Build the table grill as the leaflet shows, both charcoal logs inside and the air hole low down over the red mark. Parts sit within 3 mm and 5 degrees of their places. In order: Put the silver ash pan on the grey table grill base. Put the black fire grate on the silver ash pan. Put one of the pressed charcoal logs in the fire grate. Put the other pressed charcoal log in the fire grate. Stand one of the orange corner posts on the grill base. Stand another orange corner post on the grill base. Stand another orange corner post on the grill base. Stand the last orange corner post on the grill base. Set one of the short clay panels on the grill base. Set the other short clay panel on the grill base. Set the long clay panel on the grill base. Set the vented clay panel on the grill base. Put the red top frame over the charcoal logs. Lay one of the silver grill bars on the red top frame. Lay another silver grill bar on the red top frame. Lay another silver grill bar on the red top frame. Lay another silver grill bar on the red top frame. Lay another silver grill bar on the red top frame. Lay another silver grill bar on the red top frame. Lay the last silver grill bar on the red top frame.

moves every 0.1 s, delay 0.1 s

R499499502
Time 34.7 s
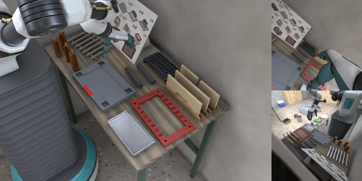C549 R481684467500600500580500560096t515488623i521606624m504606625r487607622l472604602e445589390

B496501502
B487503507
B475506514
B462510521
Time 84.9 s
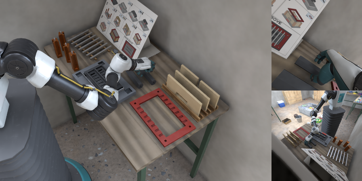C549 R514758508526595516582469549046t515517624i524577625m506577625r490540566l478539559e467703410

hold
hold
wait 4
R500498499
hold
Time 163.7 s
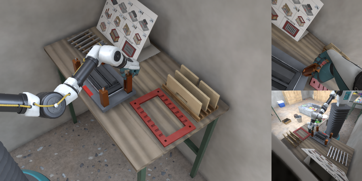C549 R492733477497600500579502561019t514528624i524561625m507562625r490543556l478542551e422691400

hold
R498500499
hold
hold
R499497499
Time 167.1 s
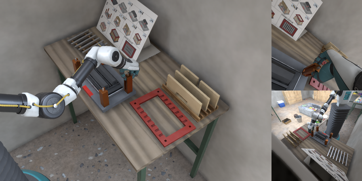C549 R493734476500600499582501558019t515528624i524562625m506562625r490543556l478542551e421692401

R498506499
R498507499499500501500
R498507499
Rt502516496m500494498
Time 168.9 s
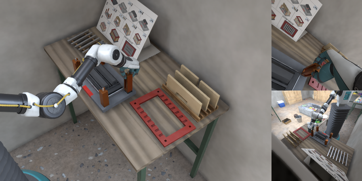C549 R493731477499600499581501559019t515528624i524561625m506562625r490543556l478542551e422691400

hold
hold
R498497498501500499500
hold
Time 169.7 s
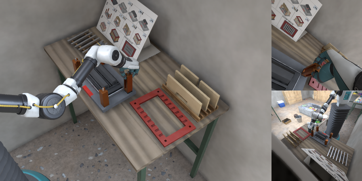C549 R492732477501600500580500559019t515528624i524561625m506562625r490543556l478542551e421692400

R498501499
R499500499
hold
hold
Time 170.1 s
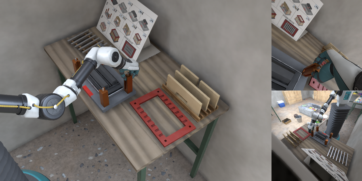C549 R493734476501600500580499560019t515528624i524561625m506562625r490543556l478542551e421692400

hold
R498499499
R498502499t501516495
R498503499
R498502499
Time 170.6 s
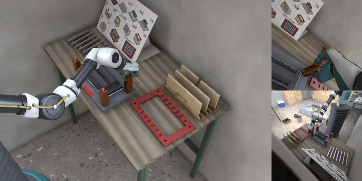C549 R492735477501600500580500560019t515528624i524561625m506562625r490543556l478542551e421693400

R498501499
R498500498
hold
hold
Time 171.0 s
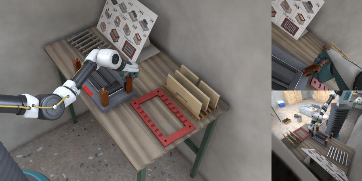C549 R492737476501600500580499560019t515528624i524561625m506562625r490543556l478542551e420693400

R499497499
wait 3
Rt501508498i499495499m500497499
Rt500501500i500499500m500499500
Rt500498500i500502500m500502500
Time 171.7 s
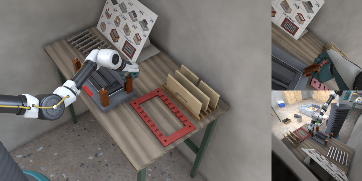C549 R492737476501600500580499560019t515528624i524562625m506562625r490543556l478542551e420693400

Rt500496500i500504500m500504500
Rt500492500i500511500m500511500r500499502l500499501
Rt500491500i500510500r500497503l501497503
Rm500506500r500498506l500498505
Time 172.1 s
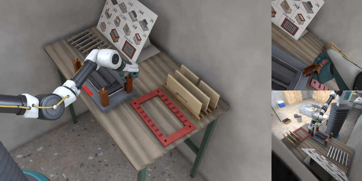C549 R492736476501600500580499560029t514523624i524566625m506567626r490542556l478541551e420693400

Rt501500500i500502500r500499504
Rr500500503l500500502
R498495499r500500502l501500502
R498489499r500500502
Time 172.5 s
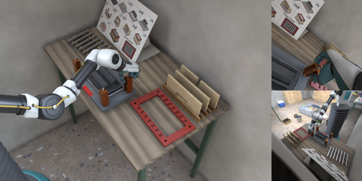C549 R492736476501600500580499560039t515519624i524573625m506573626r490540561l478539556e420693400

R499481499t500501500r500500502
R499477499r500500502l500500502
R499476499r500500502
R499481499r500500502l500500502
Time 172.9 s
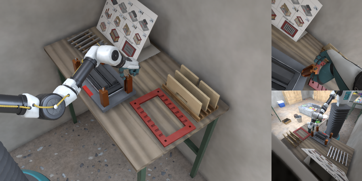C549 R492731476501600500580499560038t515520624i524573625m506573626r490540564l479539557e422692399

R498489499
hold
R499498499
hold
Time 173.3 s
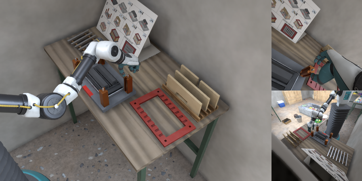C549 R492726476501600500580499560038t515520624i524573625m506573626r490540566l479539559e423691399

R496493502502499501500t500504500i500495500m500494500
R491484508504497503500
R487481513505495505500t500504500i500494500m500494500
R485485517505494505500t500504501i500496500m500496500
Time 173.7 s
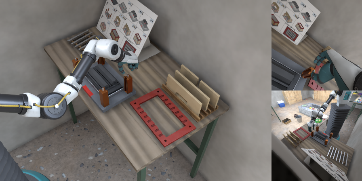C549 R490723479498600503578500562030t515523624i524569626m506568626r490540566l479539559e423690399

R487493514504495504500t500503500
R492497507t500501500
Rt500504499i500497499m500498499
R498497499501500500500t499502500i500499500m500500499
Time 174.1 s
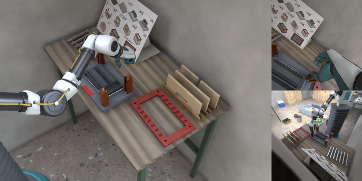C549 R486720484493600507575501566024t516526624i524566626m506565626r490540566l479539559e423689401

hold
Ri500501500m500501500
R499498499 B502498499
B507493495
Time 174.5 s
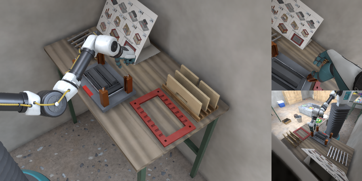C549 R486720484493599508575500566022t515528624i524565625m506565625r490540566l479539559e423689400

B515485490
B523476486
B530469481
B536463478
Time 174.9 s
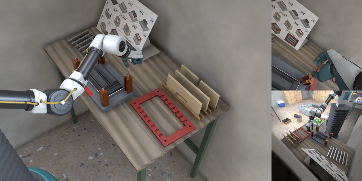C549 R498719483494599508577500564022t515528624i524565625m506565625r490540566l479539559e431689403

B541458474
B543455473
B545453471
B544453471
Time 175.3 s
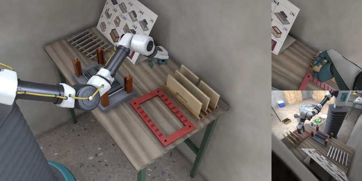C549 R527720484494599509582500558022t515528624i524565625m506565625r490540566l479539559e453689408

B544453471
B541456473
B537461476
B533466479
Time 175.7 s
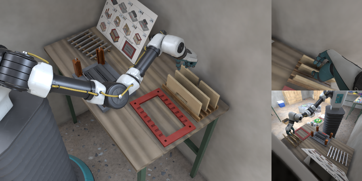C549 R559721481494599509586500551022t515528624i524565625m506565625r490540566l479539559e478689411

B526473483
B519480487
B511489493
B505496498
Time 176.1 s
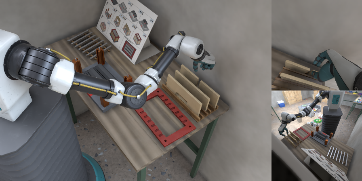C549 R576721478495599509589500546022t515528624i524565625m506565625r490540566l479539559e495689411

hold
hold
hold
hold
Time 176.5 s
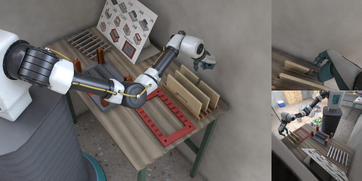C549 R575720478495599509589500547022t515528624i524565625m506565625r490540566l479539559e495689411

hold
hold
hold
hold
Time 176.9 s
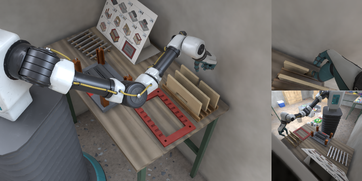C549 R576720478495599509589500546022t515528624i524565625m506565625r490540566l479539559e495689412

R491500512504497502500
R486505524509493505500
R483514529511491506500
R485520526510492506500
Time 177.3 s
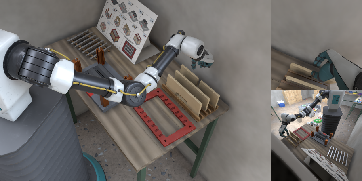C549 R572722485489598517585500552022t515528624i524565625m506565625r490540566l479539559e494689414

R489521516507494504500
R494519507505496502500
R498512500
R498506499501500501500
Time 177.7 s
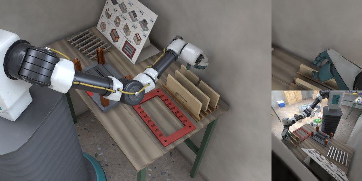C549 R569732491482595525581500559022t515528624i524565625m506565625r490540566l479539559e492691416

hold
R498499500
R499498500
hold
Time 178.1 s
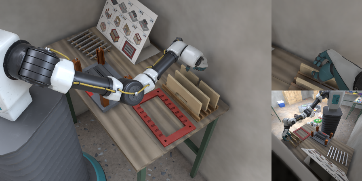C549 R568733491482595525581500559022t515528624i524565625m506565625r490540566l479539559e492691417

hold
hold
R498500499
R498502499
R498506499
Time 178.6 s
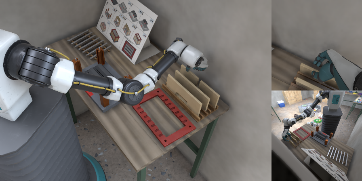C549 R568733491482595525581500558022t515528624i524565625m506565625r490540566l479539559e492691417

R498508499
R498510499
R498509500
R498508500
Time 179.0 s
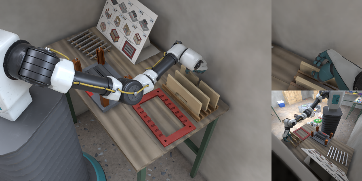C549 R568738491482595525581500559022t515528624i524565625m506565625r490540566l479539559e492691418

R499506499
R499504499
R498502499
R498500499
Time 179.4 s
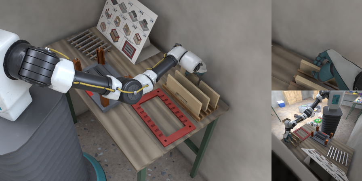C549 R568741491482595525581500559022t515528624i524565625m506565625r490540566l479539559e491692419

hold
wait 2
Rt500505500i500496500m500496500
hold
Rt500505500i500496500m500496500
